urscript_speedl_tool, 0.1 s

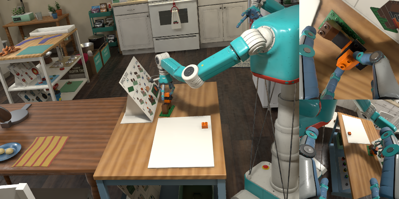R 515 494 1808, -49 48 -73, -70 27 66, 126, tips 0 -73 123, 72 0 123, 0 72 123, -72 0 123. L -8 804 1660, -1 100 -2, -94 0 35, 25, tips 0 18 123, 76 0 122, 0 -21 123, -75 0 122. Base. Camera 912, -6 45 89, 99 14 0

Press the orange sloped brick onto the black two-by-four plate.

speedl(in_tool([0.000, 0.000, 0.000, 0.00, 0.00, 0.00]), a=5) # right
rq_move(0) # right
set_thumb([0.000, 0.000, 0.000]) # right
set_index([0.000, 0.000, 0.000]) # right
set_middle([0.000, 0.000, 0.000]) # right
set_ring([0.000, 0.000, 0.000]) # right
speedl(in_tool([-0.006, 0.014, 0.012, 0.01, 0.00, -0.06]), a=5) # left
rq_move(235) # left
set_thumb([0.000, 0.000, 0.000]) # left
set_index([0.000, 0.000, 0.000]) # left
set_middle([0.000, 0.000, 0.000]) # left
set_ring([0.000, 0.000, 0.000]) # left
set_base([0.000, 0.000, 0.00])
